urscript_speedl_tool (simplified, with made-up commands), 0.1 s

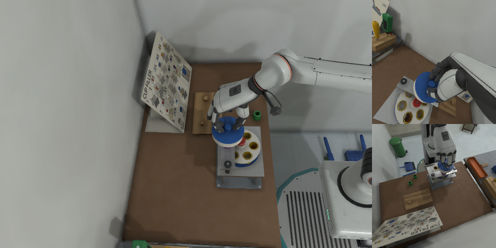R 63 862 539, -2 100 -5, -100 -2 7, 29, tips 21 41 177, 34 92 179, 9 91 178, -14 57 92, -31 56 82. Base. Camera 1173, -8 84 54, 100 10 0

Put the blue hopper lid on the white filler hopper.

speedl(in_tool([-0.013, -0.011, -0.087, 0.00, 0.00, 0.00]), a=5)
rq_move(182)
set_thumb([0.000, -0.054, 0.000])
set_index([0.000, 0.054, 0.000])
set_middle([0.000, 0.059, 0.000])
set_ring([0.000, 0.000, 0.000])
set_little([0.000, 0.000, 0.000])
set_base([0.000, 0.000, 0.00])
